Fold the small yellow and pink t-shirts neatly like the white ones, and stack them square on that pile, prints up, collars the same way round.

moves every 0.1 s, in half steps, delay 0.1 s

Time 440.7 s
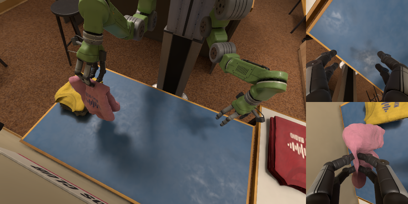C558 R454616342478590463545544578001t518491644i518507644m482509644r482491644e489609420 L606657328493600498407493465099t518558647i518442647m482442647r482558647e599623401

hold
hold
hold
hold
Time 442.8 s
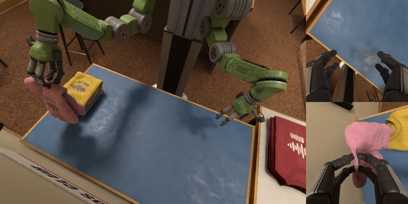C558 R414616339474582449538557573001t518490645i518507644m482509644r482491644e469612418 L606657328493600498407493465099t518558647i518442647m482442647r482558647e599623401

R442510494493500505500
R444518492
R448522493495500503500
R457524493493500503500
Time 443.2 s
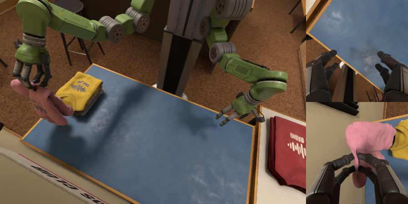C558 R401619337472579446536561571001t518490645i518507644m482509644r482491644e463611418 L606657328493600498407493465099t518558647i518442647m482442647r482558647e599623401

R466524495493500503500
R482526500
R493528503497500504500
R501532504
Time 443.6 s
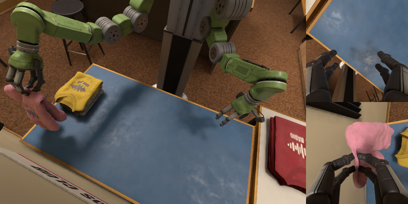C558 R393625335472577443536563569001t518490645i518507644m482509644r482491645e460613418 L606657328493600498407493465099t518558647i518442647m482442647r482558647e599623401

R505534507
R504530509
R506524511
R507514516
